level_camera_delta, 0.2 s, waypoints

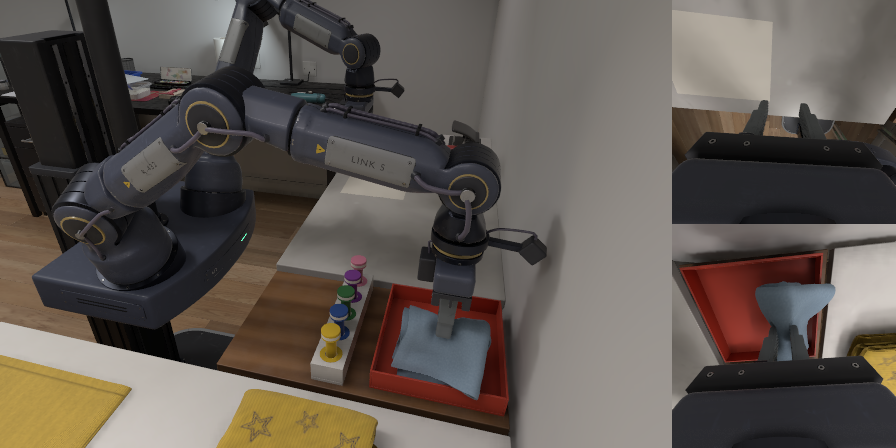R 151 437 466, -1 100 0, -26 0 -97, 16. L 52 386 1019, 0 100 0, -26 0 -97, 44. Base. Camera 529, 0 51 86, 100 1 0

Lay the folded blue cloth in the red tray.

R505515523500500500492 L500500500500500500500 B500500500
